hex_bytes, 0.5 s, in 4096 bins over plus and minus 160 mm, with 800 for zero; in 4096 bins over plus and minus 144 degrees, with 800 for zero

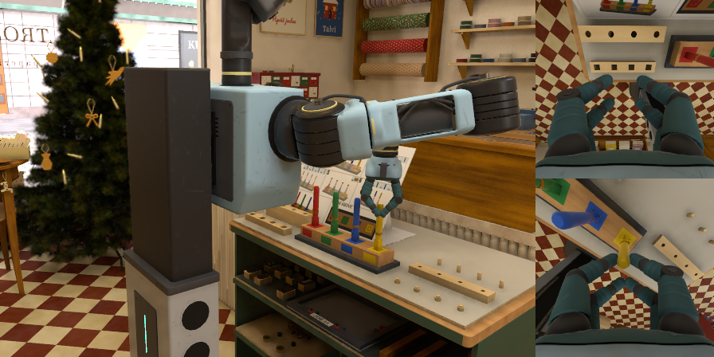R 275 324 1068, 0 100 0, 97 0 -25, 11, tips 19 -15 130, 19 12 130, -19 6 128, -19 -7 127. L 19 287 1378, 0 100 -1, 61 -1 -79, 30, tips 18 23 131, 19 -23 131, -19 -23 131, -19 23 131. Base. Camera 481, 0 23 97, 100 -1 0

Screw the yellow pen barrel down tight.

87C7388077FF801B72FFF800800800800800800800800800800800800800800800800800800BB2800800800800800800800800800800800800800800800
